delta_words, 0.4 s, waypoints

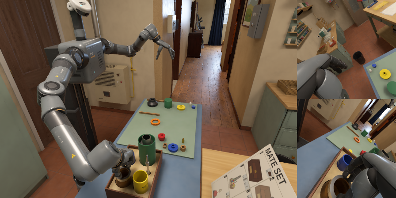R -125 550 448, 1 100 1, 29 -1 96, 38, tips 17 20 123, 26 74 124, 6 74 124, -13 40 67. L 113 287 1223, 0 100 0, -99 0 11, 96, tips 17 13 122, 29 -106 123, 6 -107 125, -18 -107 121. Base. Camera 663, -2 46 89, 100 4 0

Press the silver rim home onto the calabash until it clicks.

R left 1 down 7 near 1 tipaway 1 open 1t500500502i500500500m500501500r500500500 L right 2 near 4 tipaway 0 B500500500
